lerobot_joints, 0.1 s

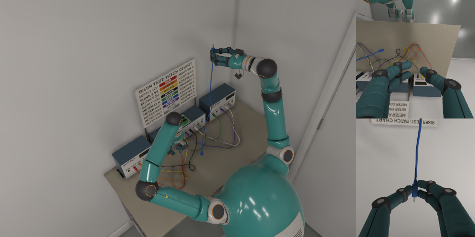R joints 170 46 -45 66 59 -102 -52, 396 -78 1644, 98 18 -10, -18 98 0, 5, tips 0 -13 144, 12 10 146, -12 9 146. L joints 156 76 -83 102 132 -110 -23, 372 186 1222, 6 1 -100, 0 100 1, 16, tips 0 17 145, 12 -16 146, -12 -17 147. Torso joints 411. Base. Camera -299 598 2305, 57 -37 -74, -62 -78 -8
{"right_j1.pos": 170.3, "right_j2.pos": 46.5, "right_j3.pos": -44.8, "right_j4.pos": 66.1, "right_j5.pos": 58.6, "right_j6.pos": -101.8, "right_j7.pos": -51.6, "right_grip.pos": 4, "right_thumb_x.pos": 0.0, "right_thumb_y.pos": -13.0, "right_thumb_z.pos": 144.3, "right_index_x.pos": 11.5, "right_index_y.pos": 10.3, "right_index_z.pos": 145.6, "right_middle_x.pos": -11.5, "right_middle_y.pos": 8.7, "right_middle_z.pos": 146.1, "left_j1.pos": 156.2, "left_j2.pos": 75.7, "left_j3.pos": -83.2, "left_j4.pos": 102.2, "left_j5.pos": 131.7, "left_j6.pos": -110.1, "left_j7.pos": -23.3, "left_grip.pos": 13, "left_thumb_x.pos": 0.0, "left_thumb_y.pos": 17.2, "left_thumb_z.pos": 145.5, "left_index_x.pos": 11.5, "left_index_y.pos": -15.8, "left_index_z.pos": 146.4, "left_middle_x.pos": -11.5, "left_middle_y.pos": -16.5, "left_middle_z.pos": 146.8, "t1.pos": 411.2, "forward.pos": 0.0, "left.pos": 0.0, "turn_left.pos": 0.0}

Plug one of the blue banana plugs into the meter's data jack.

{"right_j1.pos": 170.1, "right_j2.pos": 46.5, "right_j3.pos": -44.8, "right_j4.pos": 66.3, "right_j5.pos": 58.3, "right_j6.pos": -101.6, "right_j7.pos": -51.5, "right_grip.pos": 0, "right_thumb_x.pos": 0.0, "right_thumb_y.pos": 6.0, "right_thumb_z.pos": 135.3, "right_index_x.pos": 11.5, "right_index_y.pos": -5.7, "right_index_z.pos": 138.6, "right_middle_x.pos": -11.5, "right_middle_y.pos": -8.3, "right_middle_z.pos": 138.1, "left_j1.pos": 156.1, "left_j2.pos": 75.8, "left_j3.pos": -83.2, "left_j4.pos": 102.3, "left_j5.pos": 131.7, "left_j6.pos": -110.0, "left_j7.pos": -23.3, "left_grip.pos": 13, "left_thumb_x.pos": 0.0, "left_thumb_y.pos": 17.3, "left_thumb_z.pos": 145.5, "left_index_x.pos": 11.5, "left_index_y.pos": -15.9, "left_index_z.pos": 146.3, "left_middle_x.pos": -11.5, "left_middle_y.pos": -16.1, "left_middle_z.pos": 146.1, "t1.pos": 411.5, "forward.pos": 0.0, "left.pos": 0.0, "turn_left.pos": 0.0}
